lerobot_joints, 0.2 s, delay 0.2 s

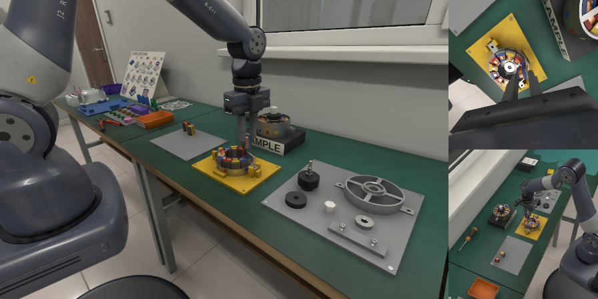R joints 0 37 89 0 53 91, 510 -4 94, 0 0 -100, 100 -2 0, 23. Torso joints 428. Base. Camera 174 -464 343, 44 78 -45, 85 -52 -6
{"j1.pos": 0.5, "j2.pos": 37.2, "j3.pos": 89.2, "j4.pos": -0.2, "j5.pos": 53.5, "j6.pos": 91.0, "grip.pos": 21, "t1.pos": 428.3, "forward.pos": 0.0, "left.pos": 0.0, "turn_left.pos": 0.0}

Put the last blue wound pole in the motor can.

{"j1.pos": 0.3, "j2.pos": 37.6, "j3.pos": 89.2, "j4.pos": -0.2, "j5.pos": 53.0, "j6.pos": 91.2, "grip.pos": 0, "t1.pos": 428.3, "forward.pos": 0.0, "left.pos": -0.1, "turn_left.pos": 0.0}
